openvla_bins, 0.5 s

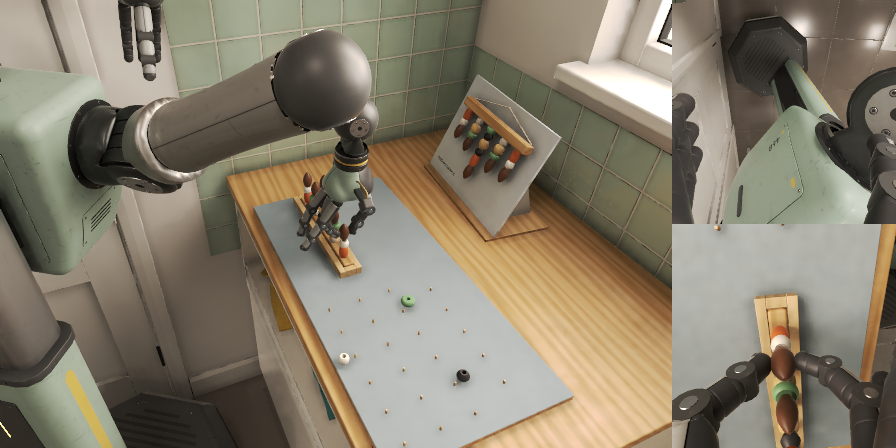R 15 10 983, -7 79 61, -92 19 -35, 16, tips 0 -18 144, 23 88 140, 0 15 146, -23 78 144. L -311 -266 835, -8 89 45, 38 44 -81, 126, tips 0 76 145, 23 -74 147, 0 -74 147, -23 -74 147. Camera 728, 1 -78 -63

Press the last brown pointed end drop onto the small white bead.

128 135 133 128 128 128 0 128 144 118 128 127 128 128 105 110 128 129 128 128 128 128 128 128 128 255 128 128 128 128 128 128 128 128 128 128 128 128
